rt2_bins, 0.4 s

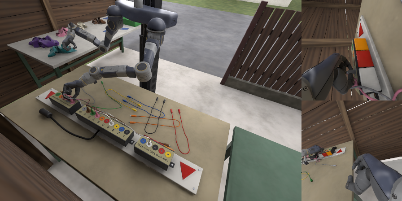R 399 -430 922, 7 82 -57, 100 -9 0, 11, tips 18 28 107, 18 66 108, 6 44 74, -9 40 66, -21 39 59. L 700 47 862, 73 31 -61, -51 84 -18, 0, tips 12 -37 106, 18 -58 109, 6 -45 62, -10 -43 56, -22 -42 51. Base. Camera 861 804 1482, -57 -43 -70, -65 76 6

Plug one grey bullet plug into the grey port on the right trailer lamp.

0 128 128 128 128 128 128 224 128 128 128 128 128 128 128 128 128 128 128 128 128 128 128 130 128 132 128 128 127 254 128 128 128 128 128 128 128 128 128 128 128 128 128 128 128 128 128 128
